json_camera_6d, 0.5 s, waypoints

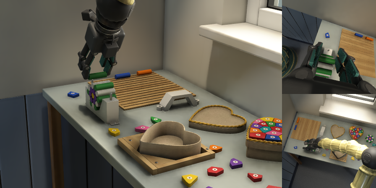R -121 -73 1237, -28 58 77, 88 -17 45, 50. Camera 1295, 1 -94 -35
{"arm": {"position": [-0.121, -0.073, 1.237], "rotation": [-0.393, -0.795, 0.461, 0.877, -0.174, 0.448], "gripper": 0.050}}

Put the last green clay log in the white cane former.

{"arm": {"position": [-0.119, -0.055, 1.242], "rotation": [-0.387, -0.794, 0.468, 0.881, -0.170, 0.441], "gripper": 0.048}}
